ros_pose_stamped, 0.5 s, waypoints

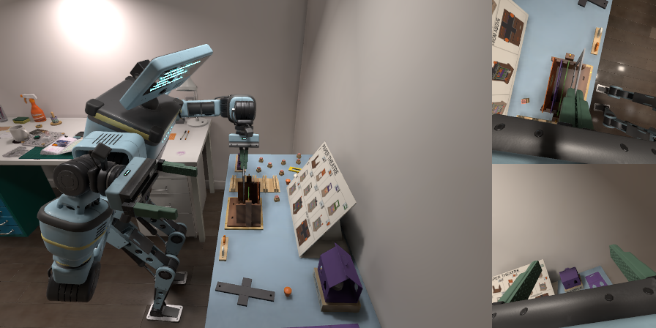R 366 -543 464, 99 -12 -9, -13 -99 -8, 110. L 473 -97 239, 0 -37 -93, -100 0 0, 1. Base. Camera 499 -947 778, -2 85 -53, 100 2 0
right_pose: {position: {x: 0.3656, y: -0.5434, z: 0.4640}, orientation: {x: 0.733, y: -0.074, z: 0.676, w: 0.015}}
right_gripper: {position: 0.1100}
left_pose: {position: {x: 0.4728, y: -0.0972, z: 0.2387}, orientation: {x: 0.694, y: -0.696, z: 0.131, w: 0.134}}
left_gripper: {position: 0.0010}
base: {forward: 0.0000, left: 0.0000, turn_left: 0.000}

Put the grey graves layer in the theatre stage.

right_pose: {position: {x: 0.3657, y: -0.5434, z: 0.4639}, orientation: {x: 0.733, y: -0.074, z: 0.676, w: 0.015}}
left_pose: {position: {x: 0.4741, y: -0.0981, z: 0.1798}, orientation: {x: 0.694, y: -0.696, z: 0.131, w: 0.134}}
left_gripper: {position: 0.0000}
base: {forward: -0.0003, left: 0.0001, turn_left: 0.000}
